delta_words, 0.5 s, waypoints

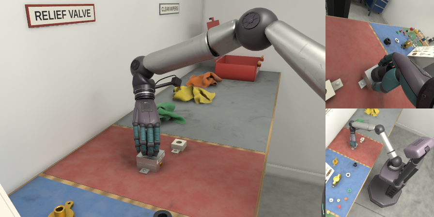R -31 396 741, -1 100 0, 15 0 -99, 58, tips 15 10 124, 21 83 125, 5 84 125, -13 83 121, -28 86 110. Camera 461, 0 35 94, 100 0 0

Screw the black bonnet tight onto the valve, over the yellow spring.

R right 1 ccw 1 close 11t500506500i500495500m499495500r500495501l500496500
